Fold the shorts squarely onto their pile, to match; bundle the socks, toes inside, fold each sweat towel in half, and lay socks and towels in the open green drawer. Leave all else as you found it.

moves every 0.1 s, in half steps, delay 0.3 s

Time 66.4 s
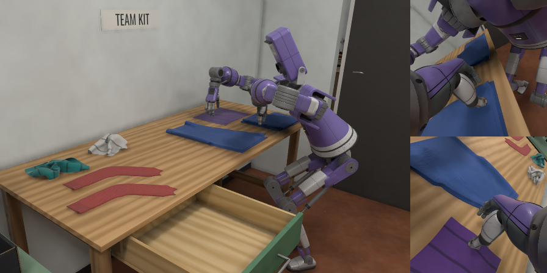C521 R525651775516594530457534416068t515505625i521589625m504589626r487589621e579621826 L582646706500600501459500409041t515481624i521425625m504425625r487425621e587591614

R500500500 B485533466
B484534465
B484536462
B483538460
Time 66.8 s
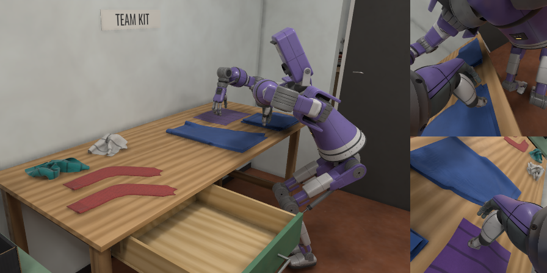C521 R536652776518594529450534420068t515505625i521589625m504589626r487589621e597621820 L588646702500600501451500413041t515481624i521425625m504425625r487425621e584591609

B483539459
B482540458
B482542456
B482542456
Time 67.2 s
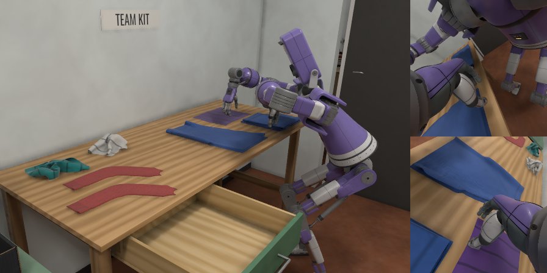C521 R552652774521594527442534426068t515505625i521589625m504589626r487589621e617621812 L595646695500600501442501419041t515481624i521425625m504425625r487425621e581591603

B482542456
B482541457
B481542456
B482541457
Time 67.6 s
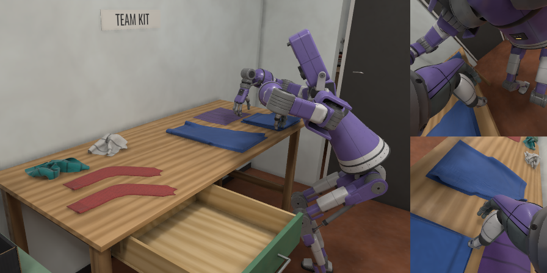C521 R569651770524594524433534434068t515505625i521589625m504589626r487589621e639621799 L602646686500600501432501427041t515481624i521425625m504425625r487425621e577591597

B482540459
B483540458
B483538459
B484536462
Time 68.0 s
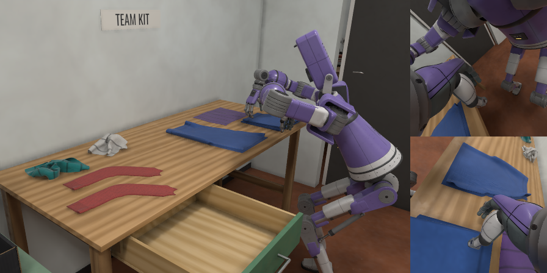C521 R586651764527594521425534443068t515505625i521589625m504589626r487589621e659621784 L608646677500600501423500436041t515481624i521425625m504425625r487425621e572591591

B484535464
B485533466
B486531467
B488528470
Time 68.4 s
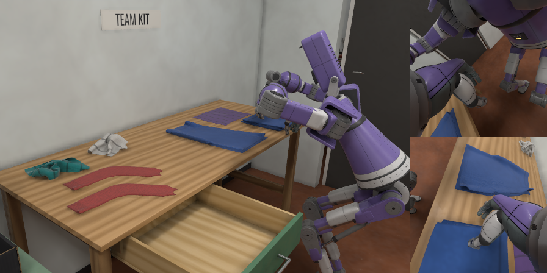C521 R601651757529594517419534452068t515505625i521589625m504589626r487589621e675621769 L613646668500600501417500445041t515481624i521425625m504425625r487425621e566591587

B488526473
B489523476
B490520478
B492517481
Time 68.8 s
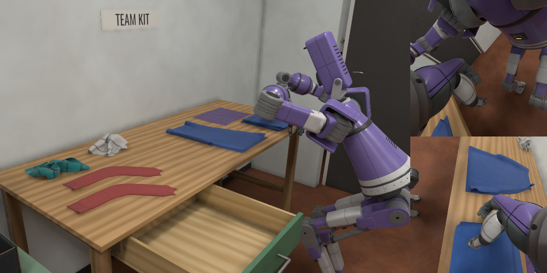C521 R613652749531594514415534461068t515505625i521589625m504589626r487589621e687621755 L615646659500600501411501454041t515481624i521425625m504425625r487425621e562591584

B493515485
B495512488
B496508491
B498505495
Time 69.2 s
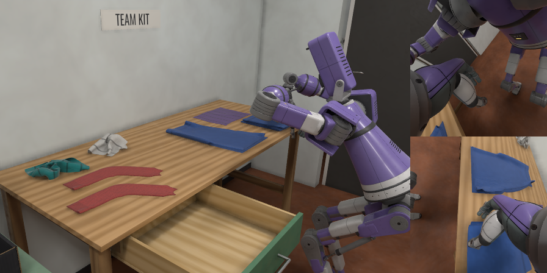C521 R619651745532594513413534465068t515505625i521589625m504589626r487589621e693621746 L617646655500600501409500458041t515481624i521425625m504425625r487425621e559591582

hold
hold
hold
hold
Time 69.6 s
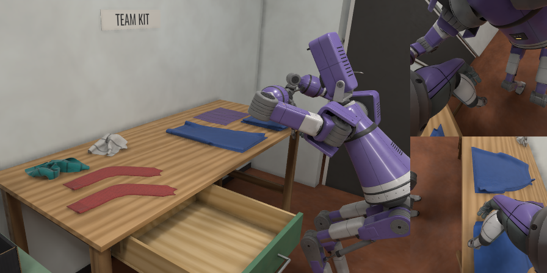C521 R621651743532594512412534467068t515505625i521589625m504589626r487589621e695621743 L617646653500600501408500460041t515481624i521425625m504425625r487425621e558591582

hold
hold
hold
L496498499500498500500
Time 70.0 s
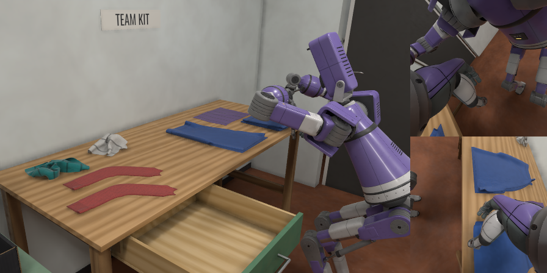C521 R621651743532594512412534467068t515505625i521589625m504589626r487589621e695621744 L617646653500600501408501460041t515481624i521425625m504425625r487425621e558591582

L487498497499494502500
L478496493499488502500
L469494491499482504500
L462490486499478504500
L455488484499474504500
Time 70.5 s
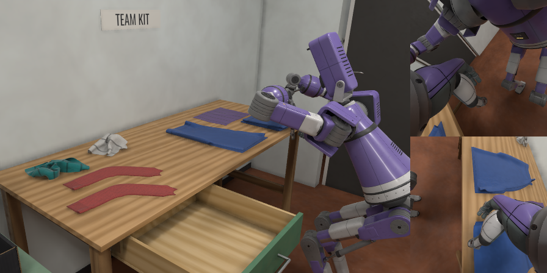C521 R621652743532594512412534467068t515505625i521589625m504589626r487589621e695621743 L614646652499600500410499456041t515481624i521425625m504425625r487425621e558590579

L452486478499472504500e517490441
L447484475499466504500e522490433
L444480470500462502500e526498424
L443478466502460500500e527508422
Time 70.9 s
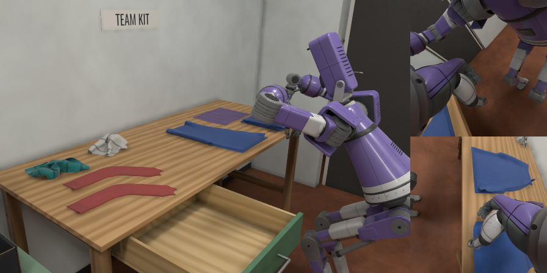C521 R621652743532594512412534467068t515505625i521589625m504589626r487589621e695621744 L604643648496600499421496438041t515481624i521425625m504425625r487425621e561589568

L440476461504456499500e534516414
L436478453504456499500e539522413
L430484446506462501500e544532414
L425490443507470503500e544536422
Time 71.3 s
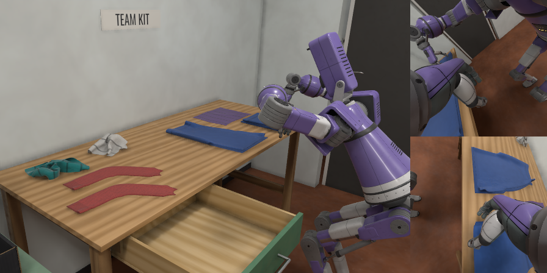C521 R621652743532594512412534467068t515505625i521589625m504589626r487589621e695621743 L591638640497600500444498417041t515481624i521425625m504425625r487425621e567591551

L427498441507476503500e543544428
L435506441509480502500e540556442
L444512443510484500500e539570446
L453518449514488497500e531582458
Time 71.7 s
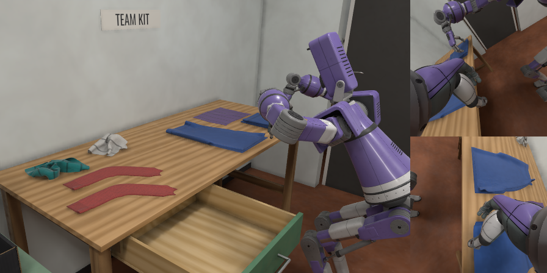C521 R621651743532594512412534467068t515505625i521589625m504589626r487589621e695621743 L578637630496600504461502408041t515481624i521425625m504425625r487425621e576599535

Re500498498 L464524461515494492500e524590472
L476530475516500490500e518594488
Re500502500 L480532492516502490500e505600505
L475532508516498490500e497602521
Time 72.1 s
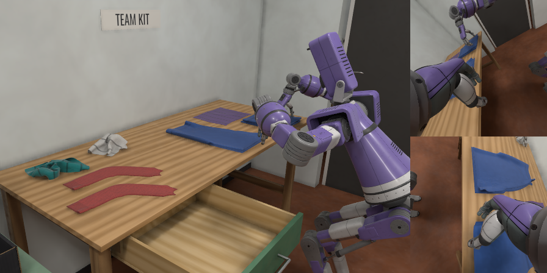C521 R621651743532594512412534467068t515505625i521589625m504589626r487589621e695621744 L568640620498599514470512406041t515481624i521425625m504425625r487425621e583616525

L460536522513490487500e487602540
L434532536510476481500e478592556
L412530545503460477500e469580571
L398532556498450472500e462572585
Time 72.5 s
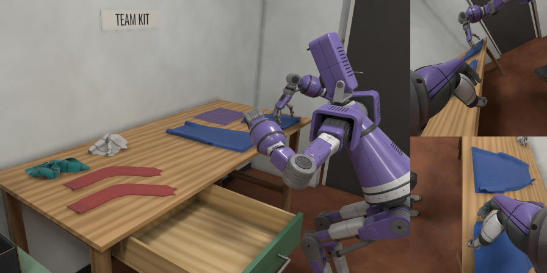C521 R621652743532594512412534467068t515505625i521589625m504589626r487589621e695621744 L562647621506597525473526407041t515481624i521425625m504425625r487425621e583637529

L403528570493450471500e458554594
L415524583491452469500e454540605
L426518597489456472500e456524611
L440512604488460476500e458508612
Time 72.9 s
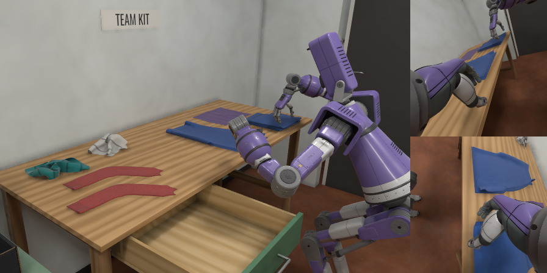C521 R621651743532594512412534467068t515505625i521589625m504589626r487589621e695621744 L544654633517594528508527404041t515481624i521425625m504425625r487425621e575652547

L451502608485464481500e460494612
L460494610484466485500e464482611
L469482606484466491500
L478474601485468495500
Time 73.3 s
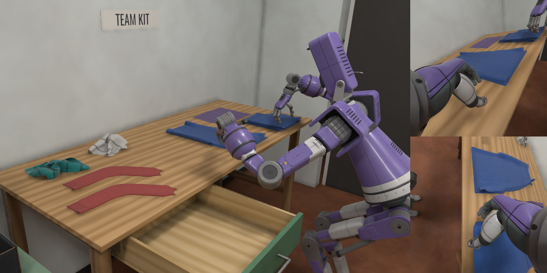C521 R621652743532594512412534467068t515505625i521589625m504589626r487589621e695621744 L530656657528593525541512410041t515481624i521425625m504425625r487425621e565654571

L484468598484468500500
L487466587484470504500
L487468577485470508500
L481476562484472512500
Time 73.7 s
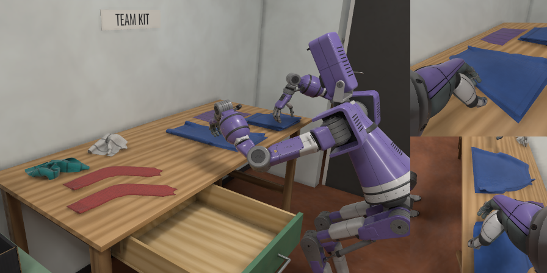C521 R621651743532594512412534467068t515505625i521589625m504589626r487589621e695621744 L526651678526595519560499420041t515481624i521425625m504425625r487425621e560646593

L475488545481474517500
L472498529480478521500e501460539
L471500517482482521500e500466527
L474498510488484517500e501474522
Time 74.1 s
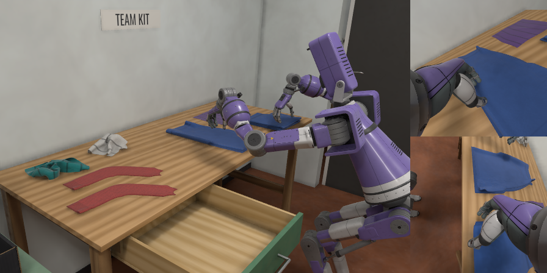C521 R621651743532594512412534467068t515505625i521589625m504589626r487589621e695621744 L522647690514598510574496433041t515481624i521425625m504425625r487425621e560636608

L479498509491488512500
L485496506492492510500
L492498502496496507500
L496498501499498504500
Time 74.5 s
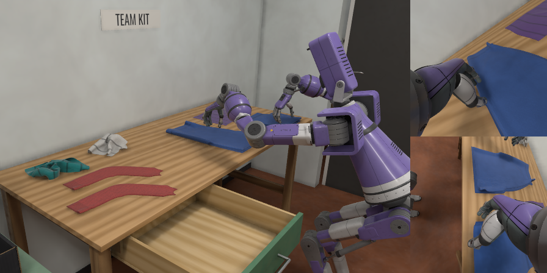C521 R621651743532594512412534467068t515505625i521589625m504589626r487589621e695621744 L516646692503600501581499441041t515481624i521425625m504425625r487425621e560630614

L500500500
hold
hold
R479496499500506502500t500501500i500499500m500498500r500498500 Lt500502500i500498500m500498500r500498500
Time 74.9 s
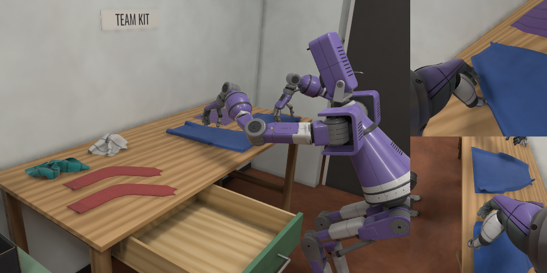C521 R621651743532594512412534467068t515505625i521589625m504589626r487589621e695621743 L515646692500600500582500443041t515481624i521425625m504425625r487425621e560629615

R455494494499516506500t500504500i500495500m500495500r500495500 L498502500t500508500i500493500m500492500r500492500
R428492490500524510500 L496504501i500493500
R411490490501530512500t500504500i500496500m500496500 L496504501
R401490490499534513500t500508500i500496500 L496506501
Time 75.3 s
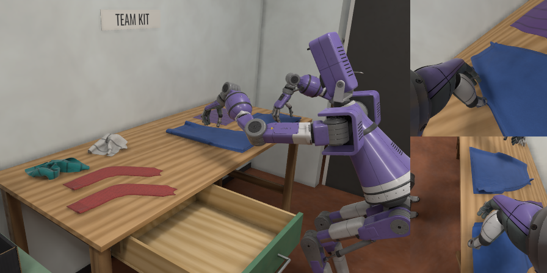C521 R615651742530595509409532474063t515507625i521586625m504586626r487585621e692621744 L515646692500600500582500443050t515486624i521420625m504420625r487420621e560629614

R399492488499536515500t500501500i500499500 L496508501
R399494488501536514500t500506500i500496500m500498500 L496510501
R401496488501536514500t500498500i500501500m499500500 L496510501
R403498490501536514500 L497512503500502500500
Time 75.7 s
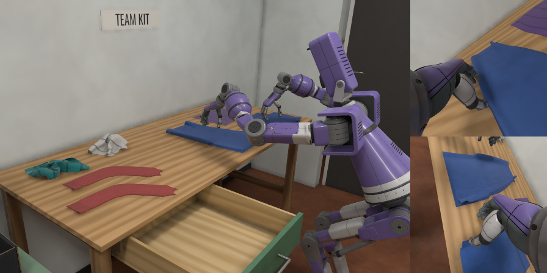C521 R594649740523597502403523497055t515512625i521582625m504583626r487584621e677622743 L515648693500600500582500443057t515489624i521417625m504417625r487417621e560630615

R403500490501536514500e436496482 L497514503
R403502490502536516500 L495516503
R404506491503536514500 L495520503
R404520491505534511500 L495526505
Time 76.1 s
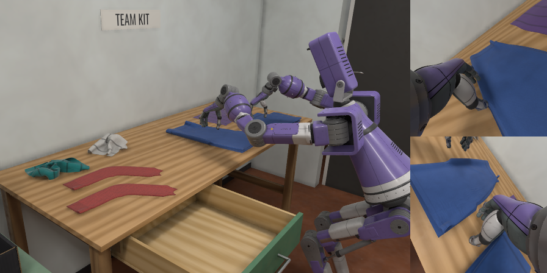C521 R573649737514599498404514522056t515511625i521583625m504583626r487584621e662622740 L514650693500600500581500442057t515489624i521417625m504417625r487417621e561631615

R405536489505532511500 L496534507
R411550490505530511500 L496540507
R420554492507528511500 L496542507
R433550495506522509500 L497536505
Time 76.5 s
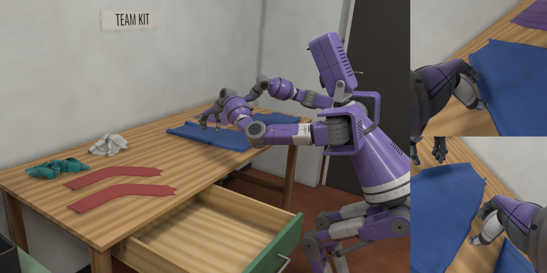C521 R553654735506600497411506545057t515511625i521583625m504583626r487584621e647623733 L513656694500600500581500442057t515489624i521417625m504417625r487417621e561633615

R452540497503516505500 L499526504
R475522500503510503500 L499514502
hold
L500500500
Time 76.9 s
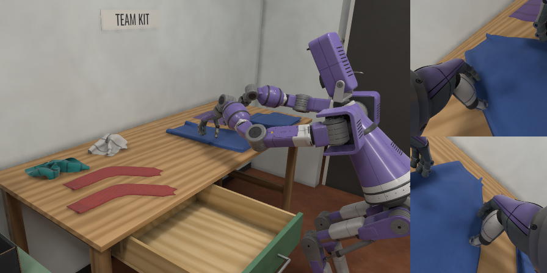C521 R541663734501600499418501558057t515511625i521583625m504583626r487584621e636626725 L512663695500600500581500442057t515489624i521417625m504417625r487417621e562636616

hold
R500502500 L500502500
R500512500 L500512500
R500524500 L500522500
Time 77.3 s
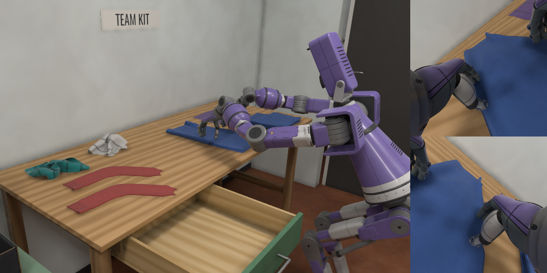C521 R540663734500600500419500558057t515511625i521583625m504583626r487584621e635626724 L512663696500600500581500442057t515489624i521417625m504417625r487417621e562637616

R500530500 L500528500
R500530502 L502528500
R500522500 L502520500
R500512500 L500512500
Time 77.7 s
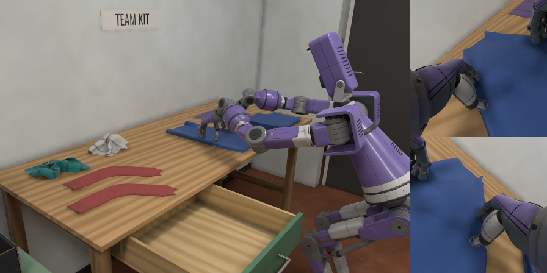C521 R540667734500600500419500558057t515511625i521583625m504583626r487584621e635629724 L512667696500600500581500442057t515489624i521417625m504417625r487417621e563639615

R500508500 L500508500
R500510500m501500500 L500510500
hold
R500510500
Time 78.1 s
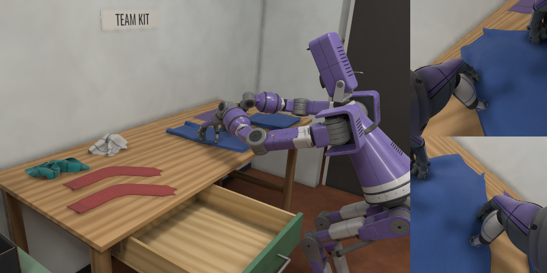C521 R540670734500600500419500558057t515511625i521583625m503583626r487584621e635630723 L512670696500600500581500442057t515489624i521417625m504417625r487417621e563640615

L500510500
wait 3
R500512500m500501500 Lm501500501
Rt501499500 Lt500500501
hold
Li501499500
hold
L500512500
Rt500502500i500497500m500498500r500497500 Lt500499500i500503501m500503500r500503500
R500510500t500505500i500495500m500495500r500495500 Lt500497499i500505500m500505500r500505500
Rr500495500 L500510500m500505500r500505500
Ri500495500m500495500r500495500 Lt500496500i500505500m500505500r500505500
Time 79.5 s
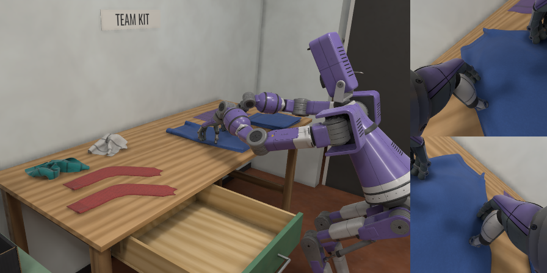C521 R540670734500600500419499558057t515511624i521583625m504583625r487584621e635630723 L512670695499600501582501442057t515489625i522417625m504417626r487417621e563640615

Rt501505500i500495500m500495500r500495500 Lt500495500i500505500m500505500r500505500
Ri500495500m500495500r500495500 Lt500495500i500505500m500505500r500505500
Ri500495500m500495500r500495500 Lt500495500i500506500m500505500r500505500
Rt500505500i500495500m500495500r500495500 Lt500495500i500505500m500505500r500505500
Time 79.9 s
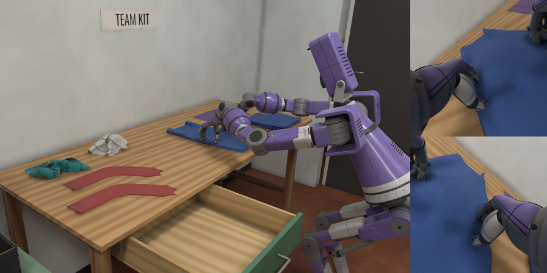C521 R540670734500600500419499558051t514512624i521579626m504578625r487577621e635630723 L512670696499600501581501442051t515488624i521421626m504422625r487422621e563640615

Ri500494500m500495500r500495500 L500512498t500495500i500506500m500505500r500505500
R500512502t500506500i500494500m500495500r500495500 Lt500495500i500506500m500505500r500505500
Ri500494500m500495500r500495500 Lt500494500i500506500m500505500r500505500
Rt501506500i500494500m500495500r500495500 Li500506500m500505500r500505500
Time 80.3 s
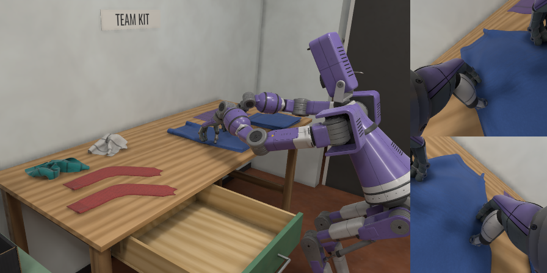C521 R540670734500600500419499558044t514514625i521574626m504572625r487570621e635630723 L512670696499600501581501442042t515485625i521427626m504428625r487428622e563640615

Rt501506500i500493500m500495500r500495500 L498510500t500494500i500507500m500505500r500505500
Rt501507500i500493500m500495500r500495500 Lt500493500i500507500m500505500r500505500
Rt500507500i500492500m500495500r500495500 Lt500493500i500508500m500505500r500505500
R502510500t500508500i500492499m500495500r500495500 L500512498498500499500t500492499i500508499m500505500r500505500
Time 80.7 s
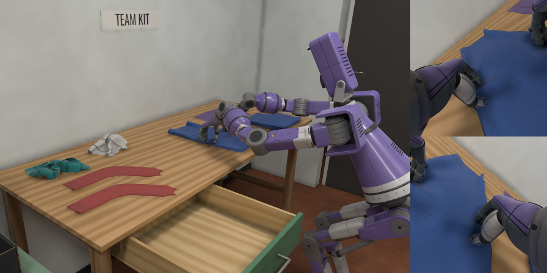C521 R540670734499600500419499558036t515516625i521569626m504567625r487564621e635630723 L512670696499600501581501442033t515482625i521433626m504433625r487434622e563640615

Rt500508500i500491499m500495500r500495500 Lt500492499i500509499m500505500r500506500
R500512502t500509499i500491499m500495500r500495500 Lt500492499i499508499m500505500r500506500
Rt501509499m500495500r500495500 Li499507500m500505500r500506500
Rt500509499i500492499m500495500r500495500 L500510500t500493500i500508499m500505500r500506500
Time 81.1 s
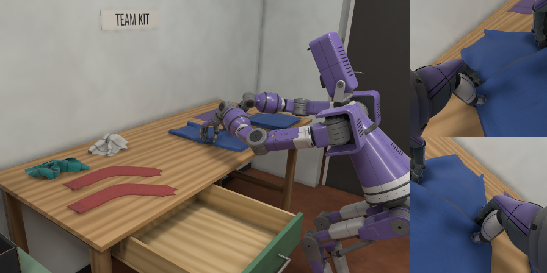C521 R540670734499600500419499558026t515521625i521562626m504562625r487558622e635630724 L512670696499600501581501442022t515476625i522440626m504439625r487439622e563640615

Rt500508500i500492499m500495500r500495500 Lt500493500i500506499m500506500r500506499
Rt500507500i500492499m500494500r500495500 L500512498t500497500i500502499m500506500r500507499
Rt500502500i499495499m500494500r500495500 Lm500506499r500506499
Rt500502499i499498499m500494499 Lm500507499r500505500
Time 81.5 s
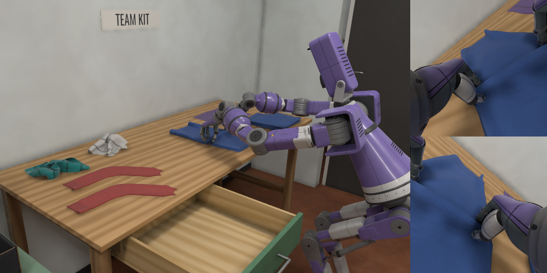C521 R540670734499600500419499558013t515527625i521555626m504556626r487552622e635630723 L512670696499600500581501442013t515473625i521446627m504444626r487446622e563640615

R500510502t500508499i499496499m500498499 Lt501488497i499506498m500503498
Rt502521495i499490496m500496497 Lt502475492i499513495m500506496
R502512500t503533489i499484493m501493496 L500510498t504464486i498520491m501509494
Rt505539482i498478489m501490494 Lt504464484i498520491m501509495
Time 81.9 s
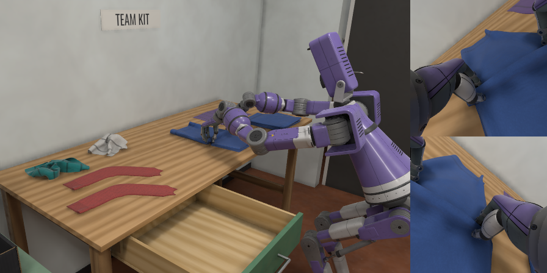C521 R540670734499600500419499558009t515527625i521551626m504551626r487547622e635630723 L512669696500600500581501442011t515473625i521446626m504448626r487452622e563640615

R500510502t505538483 L498510500
Rm501490495 Lt504465484m500510495
L500512500t504464484i497520490
Rt505538483i498478489m501489495
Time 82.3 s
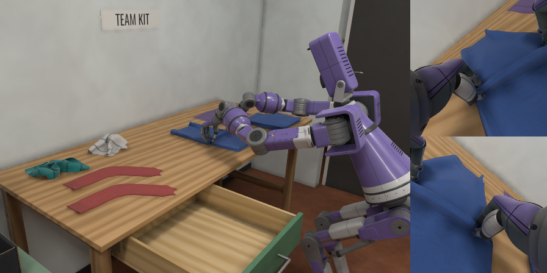C521 R540670734500600500419500558004t514532625i521550626m504550625r487547622e635630723 L512670696500600500581500442004t515468624i522450625m505449625r487452622e563640615

R500512502 Lt504463484m501511495
hold
Li498521490
R500510502 Lt505462483
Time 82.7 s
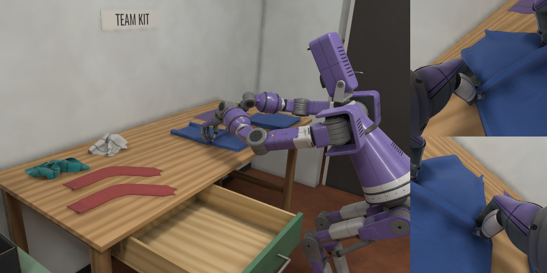C521 R540670734500600500419499558004t514531625i521550626m505550625r487548622e635630723 L512669696500600500581500442003t515468625i521449625m502450625r487452622e563640615

Li498522490m503511495
L498512499
Li498522489
R500512502 L500512498t505460482m503511494
hold
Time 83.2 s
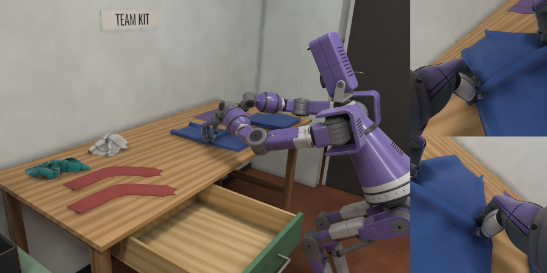C521 R540670734500600500419499558004t514532625i521550626m505550626r487548622e635630724 L512669696500600500581500442003t515469625i520451625m502451626r487452622e563640615

hold
hold
R500510502 Lm503512494
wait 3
R500512502
hold
hold
R500502502 L498502500
R500492502500500500500 L500492498500500500500
R499478502500500502500 L500478498
R500464502503500503500 L500464498503500503500
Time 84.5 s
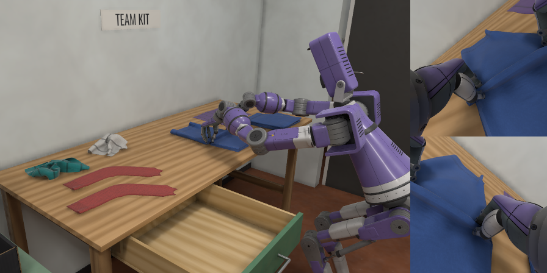C521 R540670734500600500419499558004t514532625i521550626m505550626r487548622e635630724 L512669696500600500581500442003t515469625i521450625m502451626r487452622e563640615

R500454500 L500456500
R500456500502500501500 L500458500503498503500
R500456500501500504500 L498456500
R502458500501500504500 L500458498501500504500
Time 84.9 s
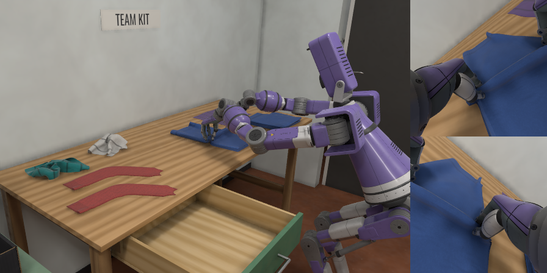C521 R540665734498600501419498558004t514532625i521550626m505550626r487548622e636628724 L512664695498600501581502442003t515468625i521450626m502451626r487452622e562638615

R500456500503500503500 L500456500
R500458500 L500458498503500503500
R500466500502498501500 L500466498
R500474500 L500476498
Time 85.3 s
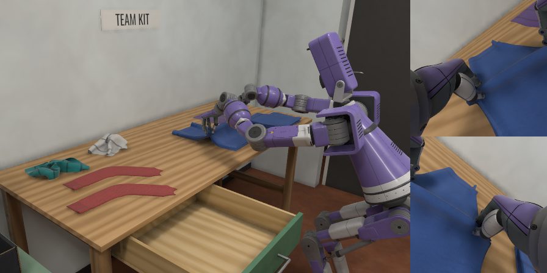C521 R540655734496600502419495558004t514532625i521550626m505550626r487548622e636624725 L512655696496600502581505442003t515468625i521450626m502451626r487452622e562634616

L500488500
R500496502
hold
hold
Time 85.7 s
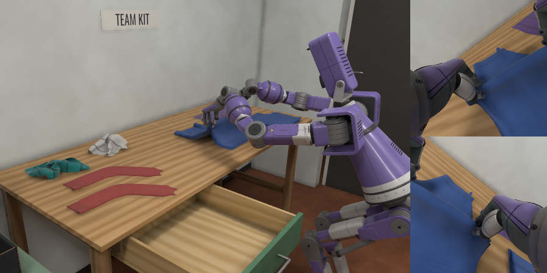C521 R540649734495600504418494557004t514532625i521550626m505551626r487548622e635622725 L512649695495600504581506442003t515468625i521450626m502451626r487452622e561632616

R502486500500502502500 L500488500500500502500
R502472500503502503500e505482505 L500472500503500503500
R500454500503500505500 L500454498506500507500
R500444500506500507500 L500444498506500509500
